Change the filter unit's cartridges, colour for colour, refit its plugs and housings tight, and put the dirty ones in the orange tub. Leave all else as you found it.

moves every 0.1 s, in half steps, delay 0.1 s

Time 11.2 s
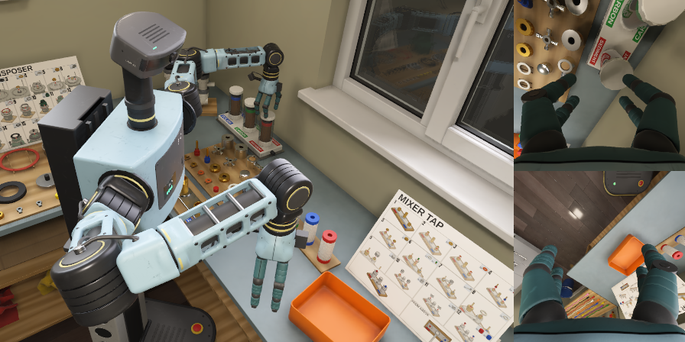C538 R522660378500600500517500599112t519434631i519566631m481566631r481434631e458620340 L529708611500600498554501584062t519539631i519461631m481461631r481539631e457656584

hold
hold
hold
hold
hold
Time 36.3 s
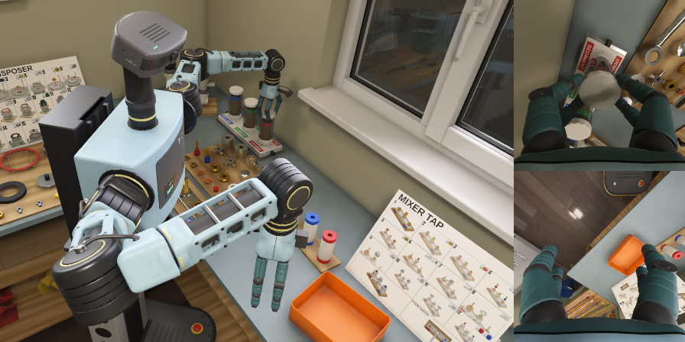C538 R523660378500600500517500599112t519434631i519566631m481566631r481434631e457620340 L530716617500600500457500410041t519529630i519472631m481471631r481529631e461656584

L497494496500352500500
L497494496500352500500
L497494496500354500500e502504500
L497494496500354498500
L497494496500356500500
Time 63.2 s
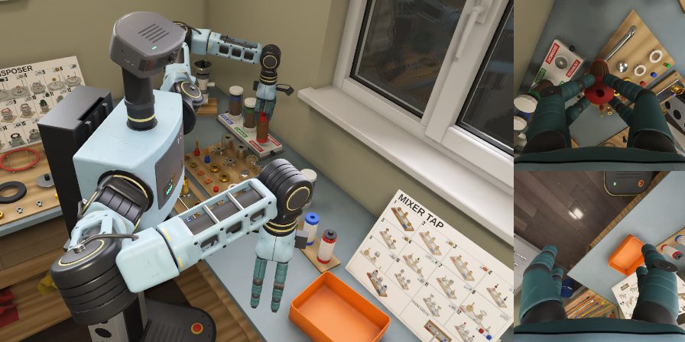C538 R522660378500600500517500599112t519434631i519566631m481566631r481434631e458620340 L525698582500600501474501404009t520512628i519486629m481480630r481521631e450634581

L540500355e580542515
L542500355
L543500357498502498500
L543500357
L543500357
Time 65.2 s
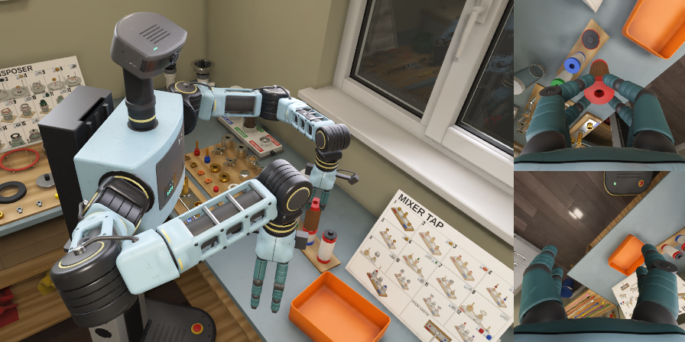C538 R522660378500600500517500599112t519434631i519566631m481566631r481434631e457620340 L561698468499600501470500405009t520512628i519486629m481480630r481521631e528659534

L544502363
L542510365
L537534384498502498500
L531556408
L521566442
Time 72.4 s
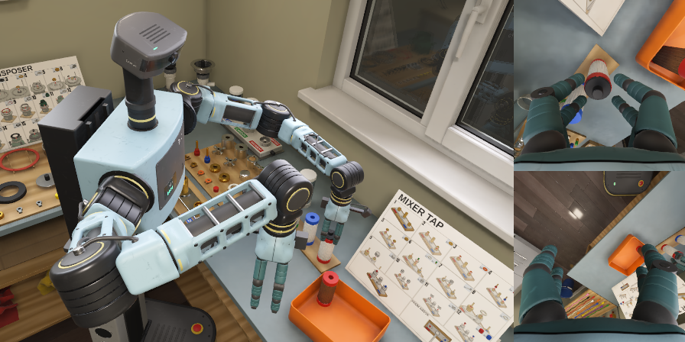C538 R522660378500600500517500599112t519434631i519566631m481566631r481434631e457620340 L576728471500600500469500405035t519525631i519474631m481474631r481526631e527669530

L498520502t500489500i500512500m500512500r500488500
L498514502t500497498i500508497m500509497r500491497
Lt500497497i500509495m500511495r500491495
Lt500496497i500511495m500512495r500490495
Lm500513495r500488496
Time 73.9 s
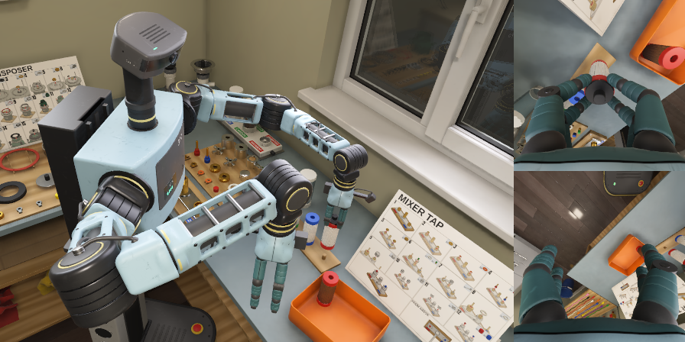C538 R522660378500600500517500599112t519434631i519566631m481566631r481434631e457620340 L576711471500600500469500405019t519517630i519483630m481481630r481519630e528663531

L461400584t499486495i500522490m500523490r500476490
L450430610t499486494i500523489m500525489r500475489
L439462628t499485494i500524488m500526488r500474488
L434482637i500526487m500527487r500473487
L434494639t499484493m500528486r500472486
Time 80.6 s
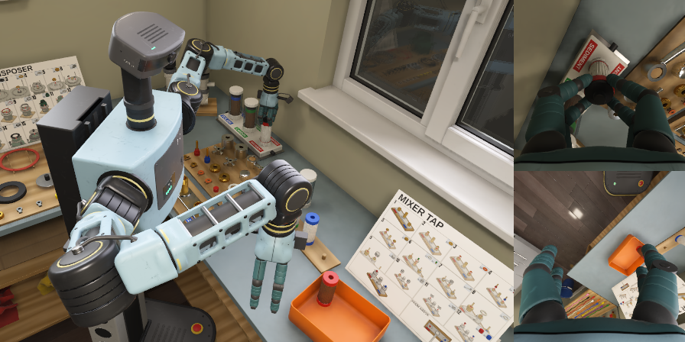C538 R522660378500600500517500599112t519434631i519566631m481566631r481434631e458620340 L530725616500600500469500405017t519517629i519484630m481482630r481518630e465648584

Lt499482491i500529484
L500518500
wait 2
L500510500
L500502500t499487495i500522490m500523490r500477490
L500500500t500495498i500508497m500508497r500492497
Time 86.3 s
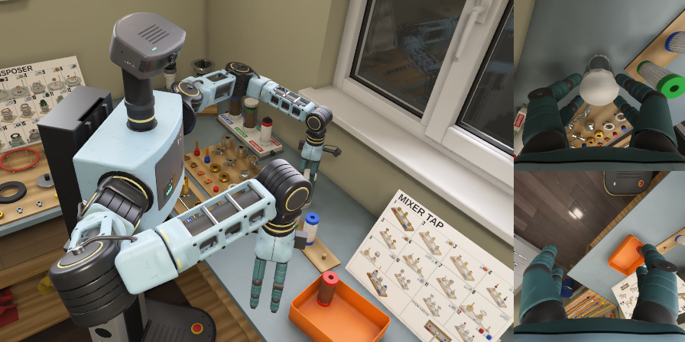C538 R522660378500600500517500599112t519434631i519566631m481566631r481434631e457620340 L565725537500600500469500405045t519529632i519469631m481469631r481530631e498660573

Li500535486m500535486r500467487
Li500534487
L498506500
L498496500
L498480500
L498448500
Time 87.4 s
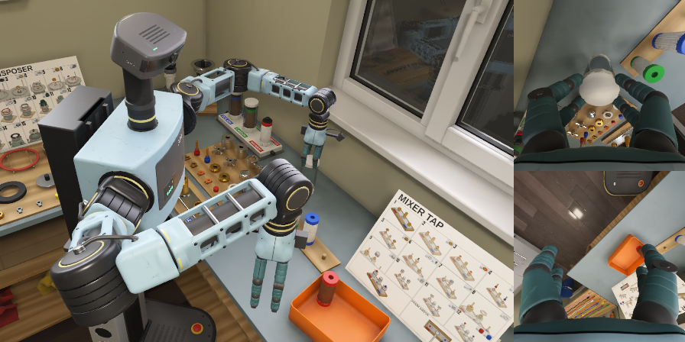C538 R522660378500600500517500599112t519434631i519566631m481566631r481434631e457620340 L565707537500600500469500405042t519528630i519471631m481471631r481528630e497657574

L468372538500474500500
L449388559500460500500
L431418583500444502500
L419444599500434502500
L413470608500426502500
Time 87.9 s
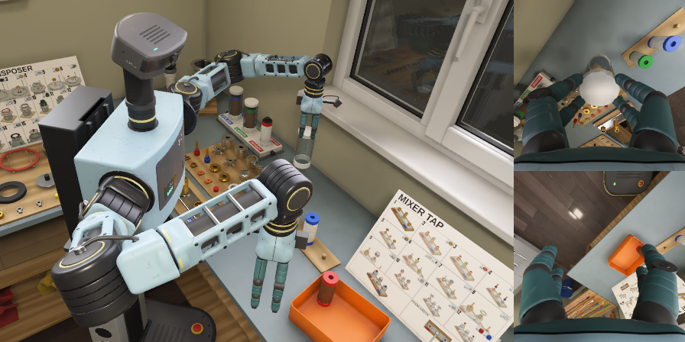C538 R522660378500600500517500599112t519434631i519566631m481566631r481434631e457620340 L557685547501600500491500400042t519528630i519471631m481471631r481528630e492652578

L410486613500424502500
L408494613500422500500
L408498613500422500500e381482516
L408498615500422500500e392490508
L412498616500420502500e401492501
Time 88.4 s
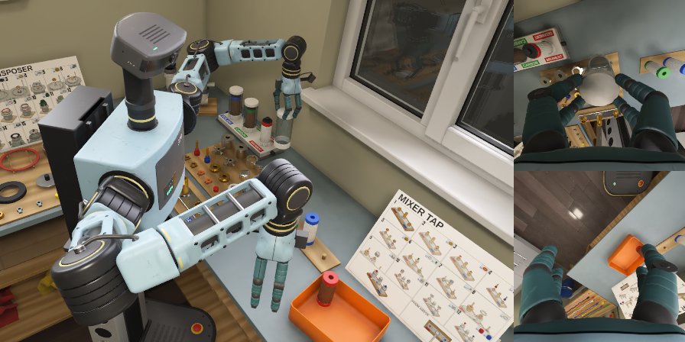C538 R522660378500600500517500599112t519434631i519566631m481566631r481434631e457620340 L540683569501600500542499409042t519528630i519471631m481471631r481528630e469648584

L423500623500418502500e422494497
L437500628500416502500
L458498635500414502500
L475498638500412502500
L496498634500416500500
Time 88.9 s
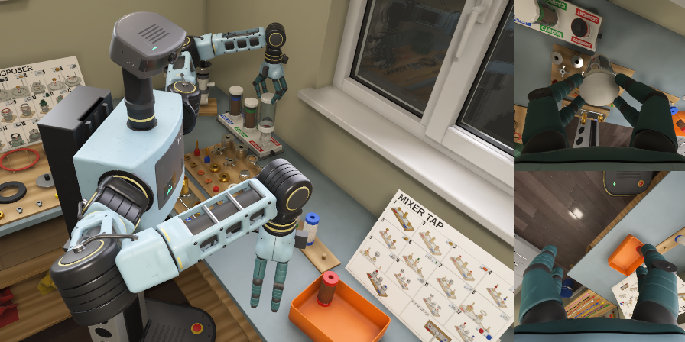C538 R522660378500600500517500599112t519434631i519566631m481566631r481434631e457620340 L528683591500600499581499441042t519528630i519471631m481471631r481528630e454646584

L511500624502424500500
L519500598502440500500
L518500570502456502500
L513498540502474502500
hold
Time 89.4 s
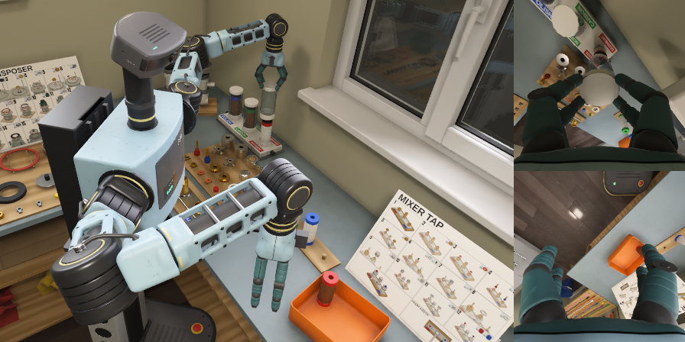C538 R523660378500600500517500599112t519434631i519566631m481566631r481434631e457620340 L529683614500600498599500485042t519528630i519471631m481471631r481528630e461646584

hold
hold
hold
L498498498502500500500
hold
Li501534486m501534486r501467487
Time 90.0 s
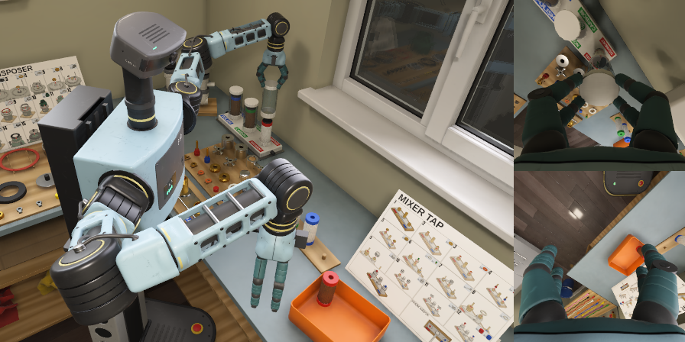C538 R522660378500600500517500599112t519434631i519566631m481566631r481434631e457620340 L530683617500600499600500491042t519528630i519471631m481471631r481528630e463646584

L498500498i501534486m501534486r501467487
L498512500i501534486m501534486r501467487
L498530502i501534487m501534486r501467487
L498562502i501534487m501534486r501467487
L500588500i501534487m501534487r501467487
L498608500i501534486m501534486r501467487
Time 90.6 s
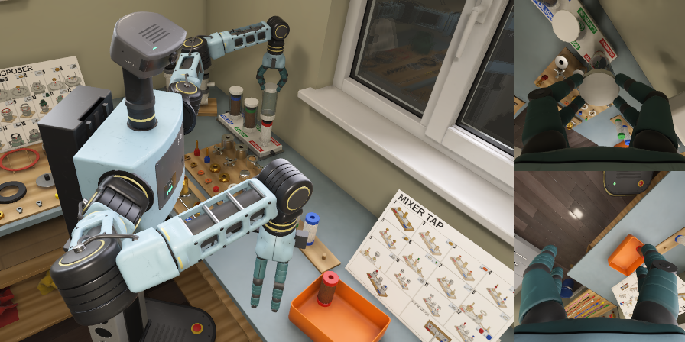C538 R522660378500600500517500599112t519434631i519566631m481566631r481434631e457620340 L530688617500600500600500491042t519528630i519471631m481471631r481528630e463646584

L498614498i501534486m501534486r501467487
L496600499i501534486m501534486r501467487
L497578496i502534486m502534486r502467487
L496554499i502534486m502534486r502467487
L498538498i502534486m502534486r502467487
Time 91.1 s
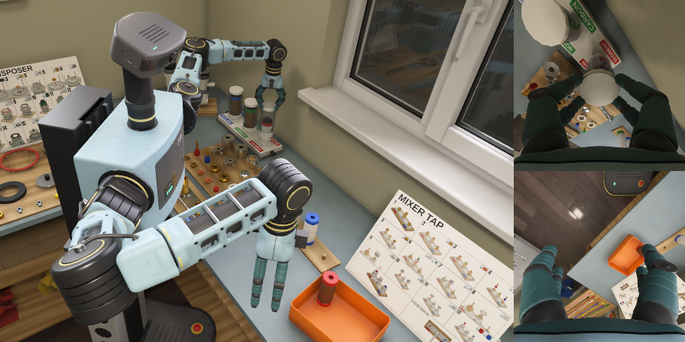C538 R522660378500600500517500599112t519434631i519566631m481566631r481434631e457620340 L531708618499600500600501491042t519528630i519471631m481471631r481528630e462647584

L496528499i502534486m502534486r502467487
L498524498i502534486m502534486r502467487
Lt499480494i502534486m502534486r502467487
L498508498i502534486m502534486r502467487
Li502534487m502534487r502467487
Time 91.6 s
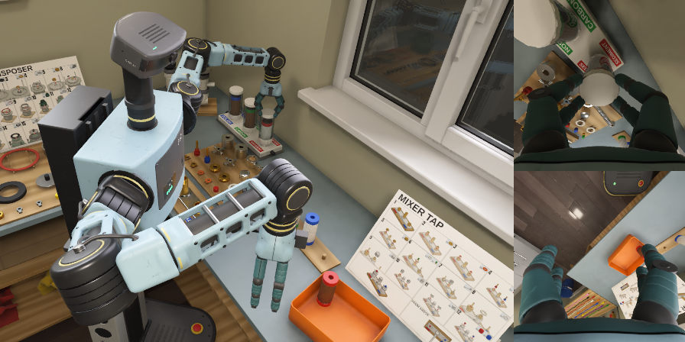C538 R522660378500600500517500599112t519434631i519566631m481566631r481434631e457620340 L530715617500600499600500491041t519528630i519471630m481471631r481528630e463647584

Li502534486m502534486r502467487
L498502502i502534487m502534487r502467487
Li502534487m502534487r502467487
L498502502500502498500i502534487m502534487r502467487
L498502502500516498500i502534486m502534486r502467487e496506501
L498502502500536498500i502534486m502534486r502467487
L498502502500572500500i502534486m502534486r502467487
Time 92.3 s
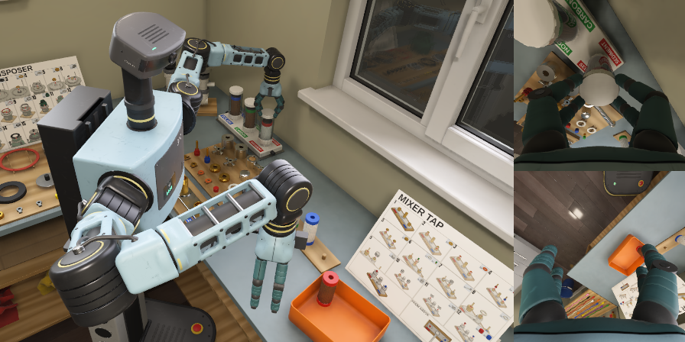C538 R522660378500600500517500599112t519434631i519566631m481566631r481434631e458620340 L530715617500600500599500487041t519528630i519471630m481471630r481528630e462647584

L498504500500604500500i502534487m502534487r502467487
L498504500502628500500i502534487m502534487r502467487
L498504500502640500500i502534486m502534486r502467487
L498504500500644498500i502534486m502534486r502467487
L498504500500646500500i502534486m502534486r502467487e500510502
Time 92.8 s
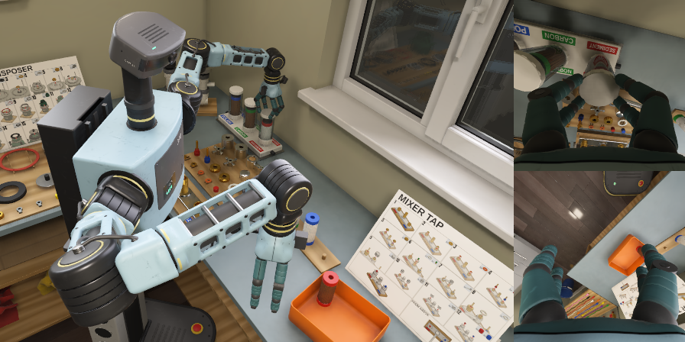C538 R522660378500600500517500599112t519434631i519566631m481566631r481434631e457620340 L530715617500600500565500424042t519528630i519471630m481471630r481528630e462648584

L500504500500646500500i502534486m502534486r502467487
L500504498500646500500i502534486m502534486r502467487
L500504498500646500500i502534487m502534487r502467487
L500504498500646500500i502534486m502534486r502467487
L500504498500646500500i502534486m502534486r502467487
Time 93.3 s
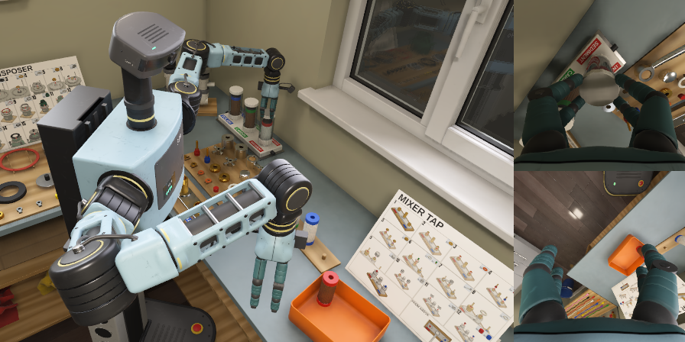C538 R522660378500600500517500599112t519434631i519566631m481566631r481434631e458620340 L530715617500600500483500401042t519528630i519471630m481471630r481528630e462649584

L500504498500646500500i502534486m502534486r502467487
L500504498500646500500i502534486m502534486r502467487
L500504498500646500500i502534486m502534486r502467487
L500504498500646500500i502534486m502534486r502467487
L499504496500646500500i502534486m502534486r502467486e500508502
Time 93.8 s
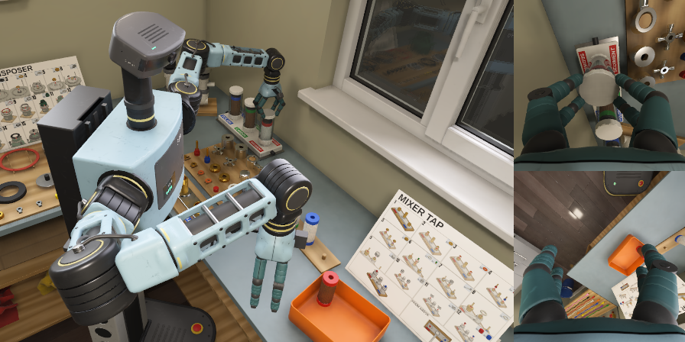C538 R522660378500600500517500599112t519434631i519566631m481566631r481434631e458620340 L530715617500600500405500468041t519528630i519471630m481471630r481528630e462648584

L499504496500646500500i502534486m502534486r502467486
L499504496500646500500i502534486m502534486r502467486
L499504496500646500500i502534486m502534486r502467486
L499504496500646500500i502534486m502534486r502467486
L499504496500646500500i502534486m502534486r502467486
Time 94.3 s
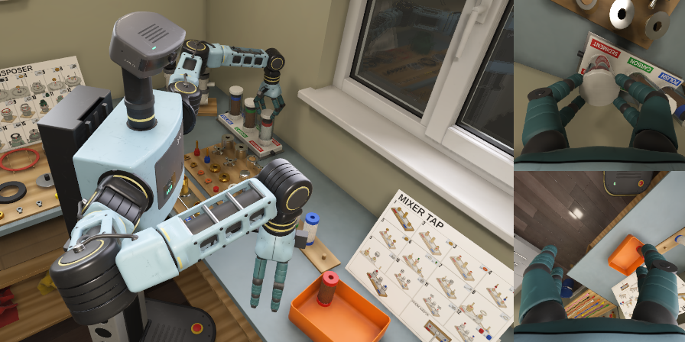C538 R522660378500600500517500599112t519434631i519566631m481566631r481434631e458620340 L530715617500600500421500561041t519528630i519471630m481471630r481528630e462649584

L499504496500646500500i502533487m502534487r502467487
L499504496500646500500i502533487m502534487r502467487
L499504496500646500500i503533487m502533487r503467487
L499504496500646500500i503533487m503533487r503467487e498506500
L499504496500642500500i503533487m503533487r503467487
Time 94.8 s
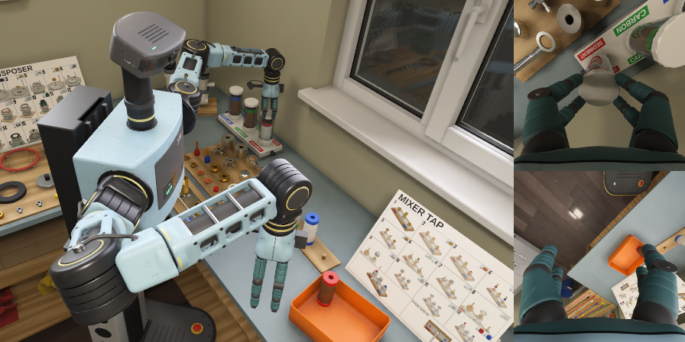C538 R522660378500600500517500599112t519434631i519566631m481566631r481434631e458620340 L530715617500600500506500600042t519529630i519471630m481471630r481529630e462649584

L499504496500628500500i503533487m503533487r503467487
L499504496500608500500t499484496i502526491m502526491r502474491
L499504496500574500500t500495499i501509498m501509498r501491498
Lt500501500i500499500m500499500r500501500
L499504496500500500500t500503500i500497500m500497500r500503500
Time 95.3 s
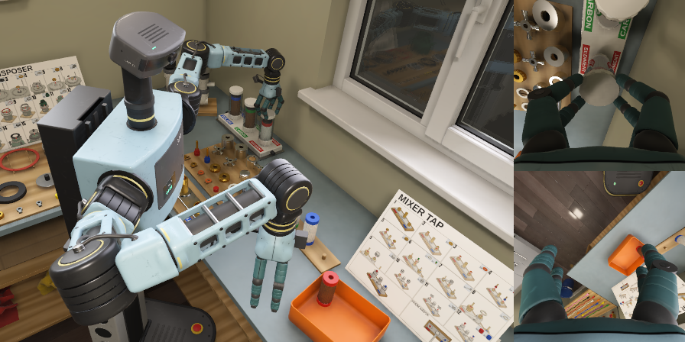C538 R522660378500600500517500599112t519434631i519566631m481566631r481434631e458620340 L530716617500600500572500569043t519530630i519470630m481471630r481530630e462649584

L500502498500464500500t500504500i500495500m500495500r500504500
L500502498500424500500t499508500i500492500m500492500r500507500
L498500498500392500500t499508501i500492501r500508501
L496498499500370500500t499505501i500495501m500495501r500505501
L496498499500362500500t500501501i500499501e498504500
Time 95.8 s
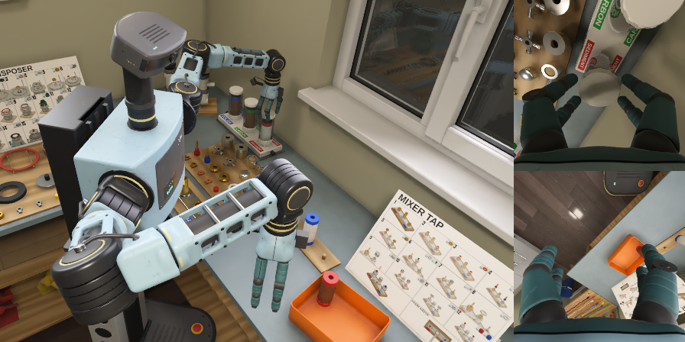C538 R523660378500600500517500599112t519434631i519566631m481566631r481434631e457620340 L531716617500600500550500587059t519537630i519463631m481464630r481536631e462649584

L498498498500358500500t500499500
L498498498500356500500i500501500
L500498498500356500500
L498498498500356500500
L498498498500356500500
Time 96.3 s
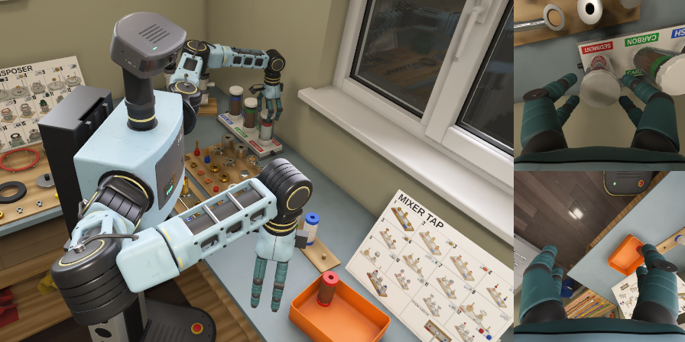C538 R522660378500600500517500599112t519434631i519566631m481566631r481434631e457620340 L531716617500600500449500586060t518538631i519462631m481461631r481539631e462649584

L498500498500356500500
L498500498500356498500
L498500498500358498500e500504502
L498498498500358500500
L498498498500358500500
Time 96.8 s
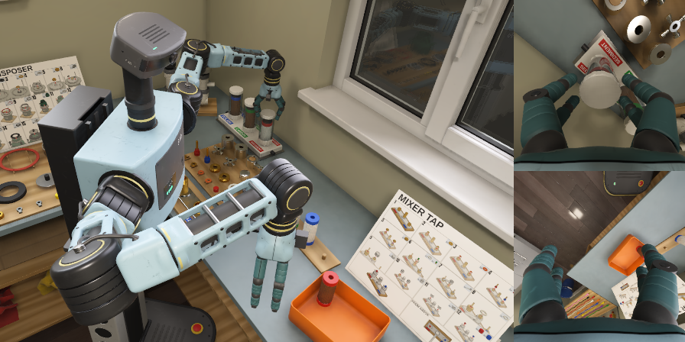C538 R522660378500600500517500599112t519434631i519566631m481566631r481434631e457620340 L530717617500600500401500515060t518538631i519462631m481461631r481539631e462648584

L498498498500356500500
L498498498500356500500
L498498498500356500500
L498500498500356500500
L498500498500356498500
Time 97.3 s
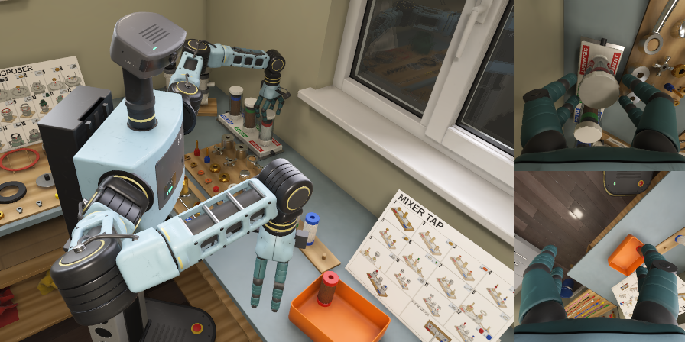C538 R522660378500600500517500599112t519434631i519566631m481566631r481434631e457620340 L530717617500600500439500421060t518538631i519462631m481461631r481539631e462648584

L498500498500356498500e496504501
L498498498500356500500
L498498498500360500500
L498498498500374500500
L498498498500394500500t500494500i500506500m500506500r500494500
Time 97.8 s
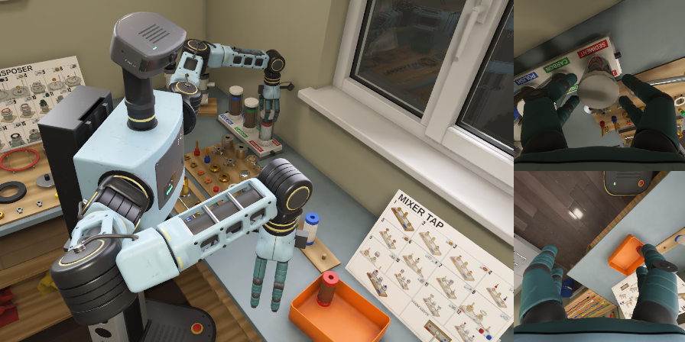C538 R522660378500600500517500599112t519434631i519566631m481566631r481434631e457620340 L530717617500600500531500405060t518538631i519462631m481461631r481539631e462648584

L498498498500430500500t500488500i500512500m500512500r500488500
Lt500488500i500512500m500512500r500488500
Lt500493500i500508500
Lt500496499i500510498m500509498r500493498
Lt500487496i500524493m500523493r500480494
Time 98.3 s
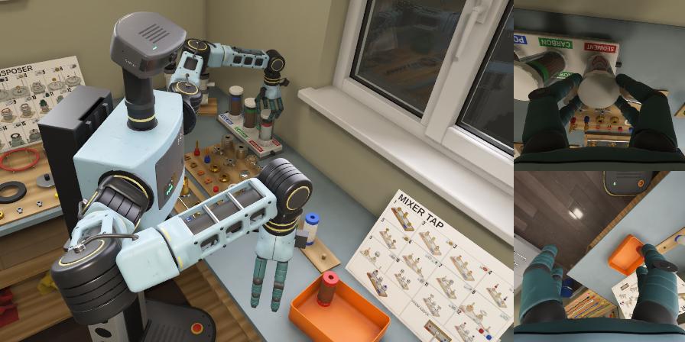C538 R522660378500600500517500599112t519434631i519566631m481566631r481434631e457620340 L530717617500600500565500424045t518530631i519469632m481468632r481530632e462648584

Lt500478493i500536486m500536486r500467487
Lt500478493i500535486
Lt500479493
L498496498500504500500
L498496498500516500500
L498498498500536498500
L498498498500572498500
L498498498500604498500
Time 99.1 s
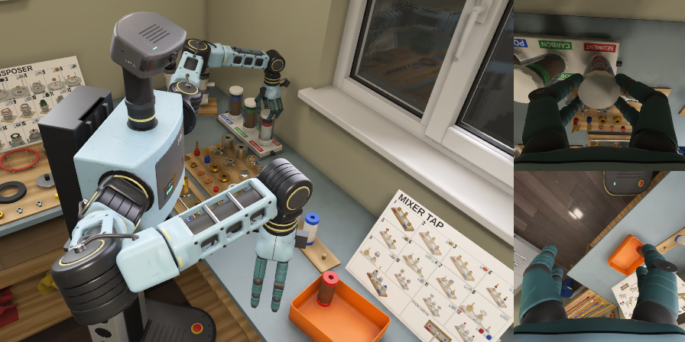C538 R522660378500600500517500599112t519434631i519566631m481566631r481434631e457620340 L530717617500600500559500419042t519528630i519470631m481470631r481528631e462648584

L500498498500628500500
L500498498500638500500
L500498498500644500500e498508500
L500498498500644498500
L500498498500644498500
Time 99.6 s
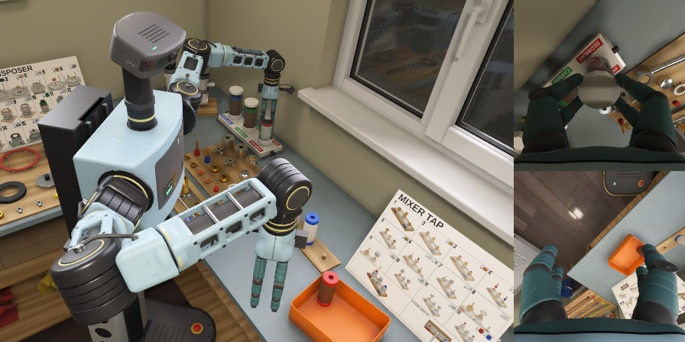C538 R522660378500600500517500599112t519434631i519566631m481566631r481434631e457620340 L530717617500600500483500401042t519528630i519470631m481470631r481528631e462648584

L500498498500644498500
L500498498500646500500
L500498498500646500500
L499498496500646500500
L499498496500644498500
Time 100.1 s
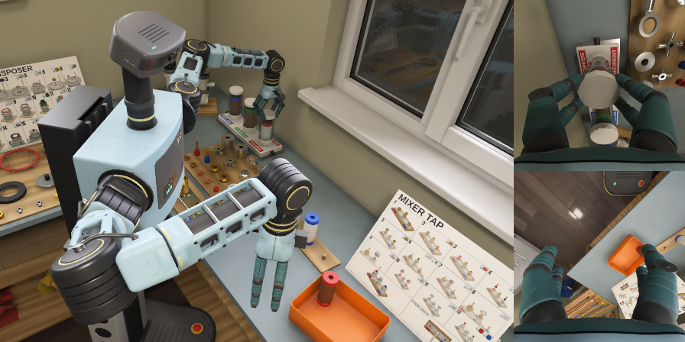C538 R522660378500600500517500599112t519434631i519566631m481566631r481434631e458620340 L530717617500600500408500460041t519528630i519471631m481471631r481528631e462649584

L499498496500644498500
L499498496500644498500e498504500
L499498496500646500500
L499498496500646500500
L499498496500646500500
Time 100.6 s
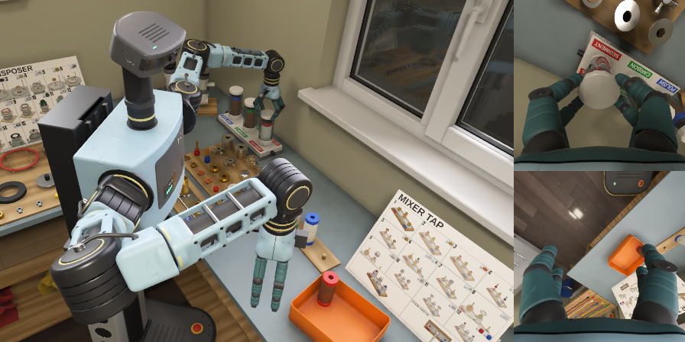C538 R522660378500600500517500599112t519434631i519566631m481566631r481434631e457620340 L530717617500600500416500554041t519528630i519471631m481471631r481528631e462649584

L499498496500644498500
L499498496500644498500
L499498496500644498500e498506500
L499498496500644500500
L499498496502642500500
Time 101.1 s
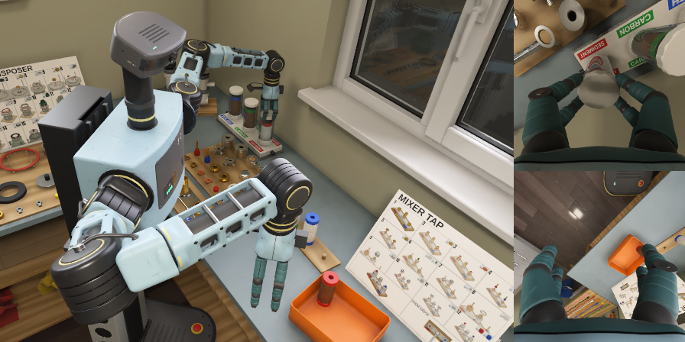C538 R522660378500600500517500599112t519434631i519566631m481566631r481434631e457620340 L530717617500600500498500600042t519528630i519471631m481471631r481528631e462649584

L499498496500628500500
L499498496500608500500t499485496i501526491m501525492r501476492
L499498496500574500500t500495499i500509498m500509498r500491498
Lt500501500i500499500m500499500r500501500
L497498496500498500500t500503500i500497500m500497500r500503500
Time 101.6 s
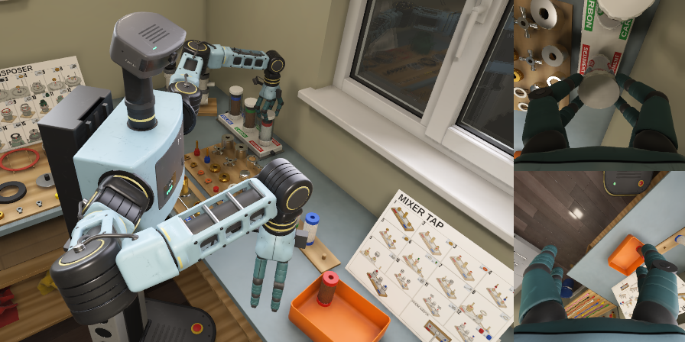C538 R522660378500600500517500599112t519434631i519566631m481566631r481434631e457620340 L530718617500600500571500570043t519529630i519470631m481470631r481529631e462649584

L497498496500462500500t500505500i500495500m500495500r500505500
L497498496500420500500t499508500i500492500m500492500r500509500
L498498498500390500500t499508501i500492500
L498498498500370500500t499505501i500496500m500496500r500505500e500506502
L498498500500360500500t500501500i500499500m500499500r500501500
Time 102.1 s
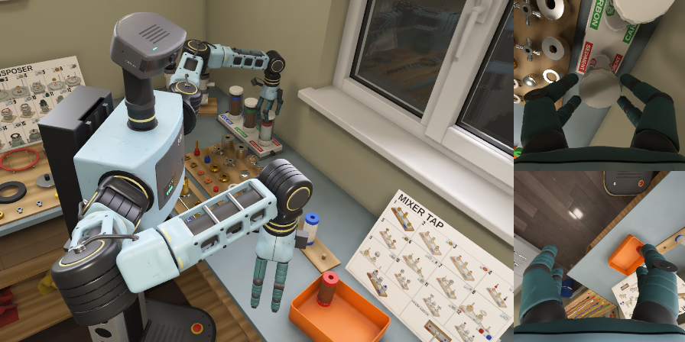C538 R522660378500600500517500599112t519434631i519566631m481566631r481434631e457620340 L531717617500600500550500586059t519537631i519462631m481463631r481537631e462649584

L498498498500356500500t500499500i500501500
L498498498500356500500
L498498498500356500500
L498498498500356500500
L498498498500356500500
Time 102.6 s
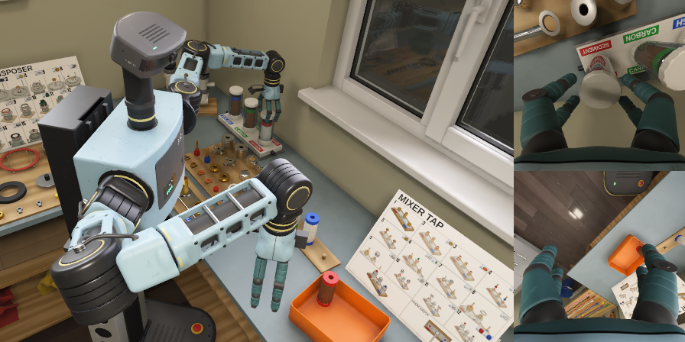C538 R522660378500600500517500599112t519434631i519566631m481566631r481434631e457620340 L530717617500600500458500591061t519538631i519462631m481462631r481538631e462649584

L498498498500356500500
L498496498500356498500
L498498498500356498500e500504502
L498498498500356500500
L498498498498356500500
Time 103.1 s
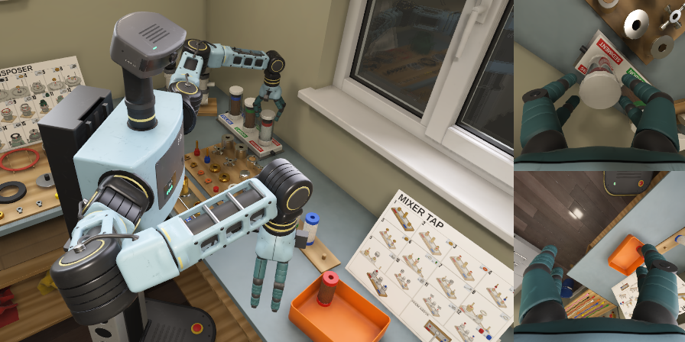C538 R522660378500600500517500599112t519434631i519566631m481566631r481434631e457620340 L530717617500600500401500516060t519538631i519462631m481462631r481538631e462648584

L498498498500354500500
L498498498500354500500
L498498498500356500500
L498498498500356500500
L498498498500356500500e498504500
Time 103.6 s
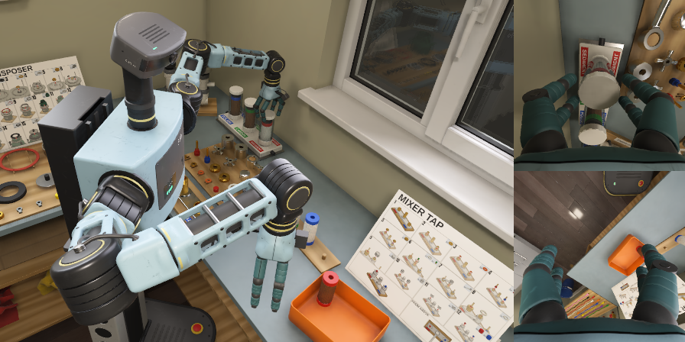C538 R522660378500600500517500599112t519434631i519566631m481566631r481434631e457620340 L530717617500600500432500426060t519538631i519462631m481462631r481538631e462648584

L498498498500356500500
L498498498500356500500
L498498498500358500500
L498498498500372500500
L498498498500394500500t500494500i500506500m500506500r500494500
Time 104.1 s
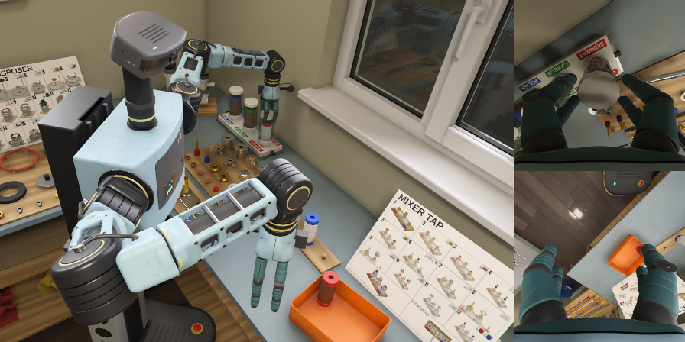C538 R522660378500600500517500599112t519434631i519566631m481566631r481434631e457620340 L530717617500600500523500403060t519538631i519462631m481462631r481538631e462649584

L498498498500430500500t500488500i500512500m500512500r500488500
Lt500488500i500512500m500512500r500488500
Lt500496500i500505500m500505500r500496500
Lt500494498i500512497m500513497r500490497
Lt500485495i500526492m500527492r500476492
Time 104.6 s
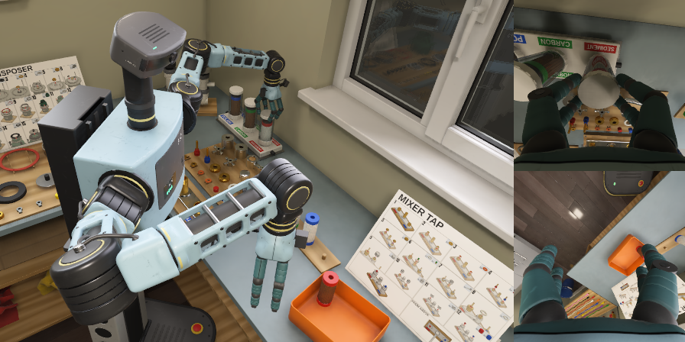C538 R522660378500600500517500599112t519434631i519566631m481566631r481434631e457620340 L530717617500600499566500425046t519530631i519468632m481468632r481530631e462648584

Lt500478492i500535486m500536486r500467487
Li500534487
hold
L498496498500504498500
L498496498500516498500
L498496498500536498500
L498496498502572500500
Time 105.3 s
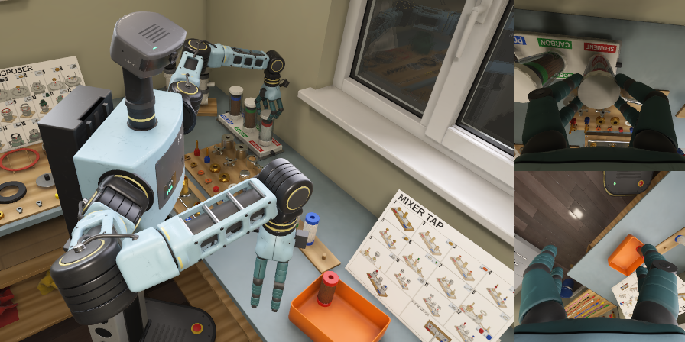C538 R522660378500600500517500599112t519434631i519566631m481566631r481434631e457620340 L530718617500600499563500422042t519528630i519470631m481470631r481528630e462648584

L498496498502604500500
L498496498500628498500
L500496498500640498500e500508502
L500496498500644498500
L500496498500644500500
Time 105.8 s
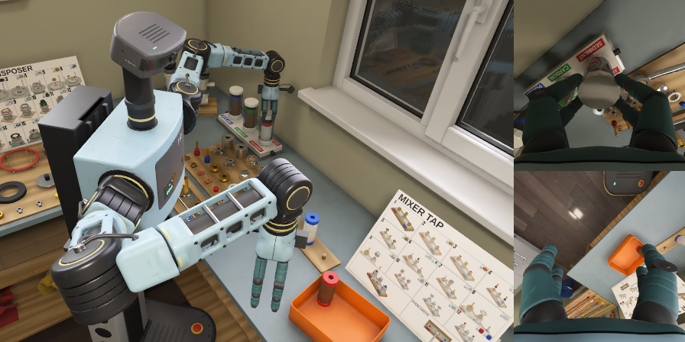C538 R522660378500600500517500599112t519434631i519566631m481566631r481434631e457620340 L530718617500600500503500400042t519528630i519470631m481470631r481528630e462648584

L500496498500644500500
L500496498500644500500
L500496498500646498500
L500496498500646498500
L500496498500646498500
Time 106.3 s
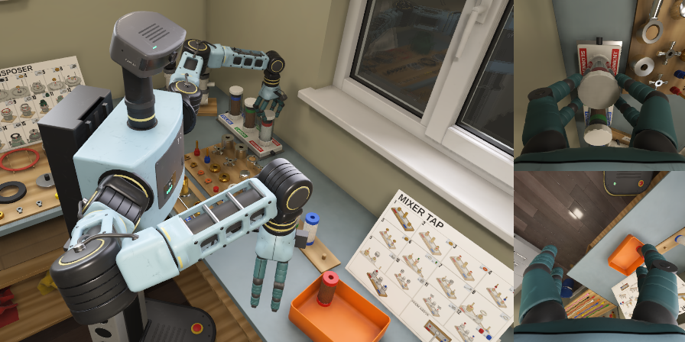C538 R522660378500600500517500599112t519434631i519566631m481566631r481434631e457620340 L530718617500600500419500441042t519528630i519470631m481470631r481528630e462649584

L499496496500646500500e500504500
L499496496500646500500
L499496496500646500500
L499496496500644500500
L499496496500644498500
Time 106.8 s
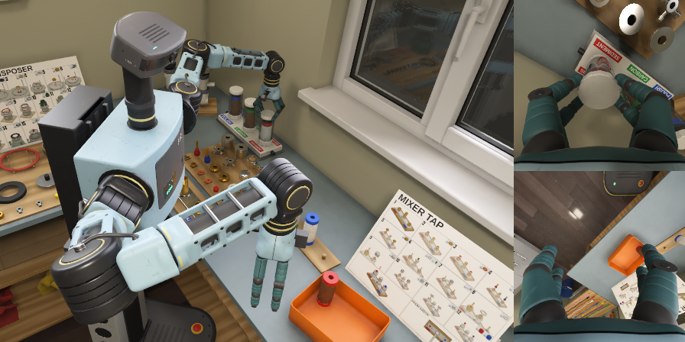C538 R522660378500600500517500599112t519434631i519566631m481566631r481434631e457620340 L530718617500600500411500545042t519528630i519470631m481470631r481528630e462649584

L499496496500644498500
L499496496500646500500e500504500
L499496496500646500500
L499496496500646500500
L499496496500646500500
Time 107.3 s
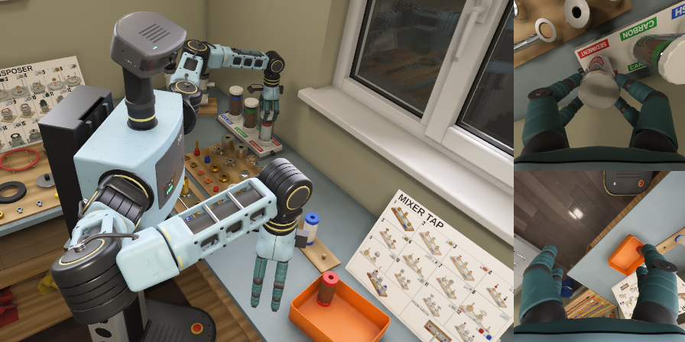C538 R522660378500600500517500599112t519434631i519566631m481566631r481434631e457620340 L530718617500600500478500598042t519528630i519471631m481471631r481528630e462649584

L499496496502642500500
L499496496502628500500
L499496496500608500500t499485496i501526492m501526492r501476492
L499496496500574500500t500495499i500509498m500509498r500491498
Lt500501500i500499500m500499500r500501500
